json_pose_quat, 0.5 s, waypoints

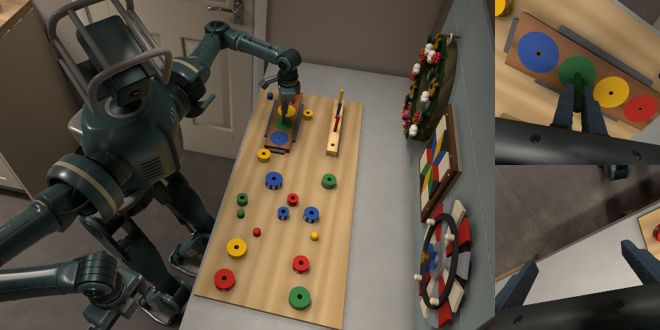R 291 -390 239, 0 0 -100, 0 100 0, 110. L 268 480 109, 0 0 -100, -53 85 0, 11. Base. Camera 660 -532 1121, -30 56 -78, 88 48 0
{"right": {"position": [0.291, -0.390, 0.239], "rotation": [0.000, 0.000, 1.000, 0.000], "gripper": 0.110}, "left": {"position": [0.268, 0.480, 0.109], "rotation": [0.001, 0.273, -0.962, 0.001], "gripper": 0.011}, "base": [0.000, 0.000, 0.000]}

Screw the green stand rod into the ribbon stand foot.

{"right": {"position": [0.291, -0.389, 0.240]}, "left": {"position": [0.268, 0.481, 0.107], "rotation": [0.001, -0.303, -0.953, 0.001], "gripper": 0.000}}
